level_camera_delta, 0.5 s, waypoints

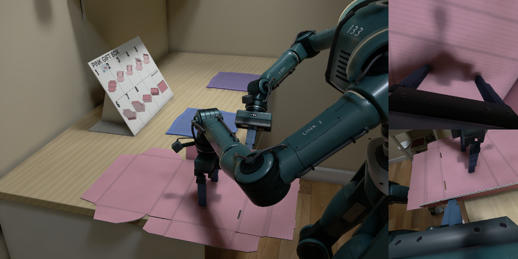R 156 588 1052, -22 70 -68, -95 0 30, 0. L 27 626 903, 0 100 0, 31 0 95, 110. Base. Camera 1441, -1 44 90, 100 2 0

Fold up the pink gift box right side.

R506504519500500500501 L501504499500499499501
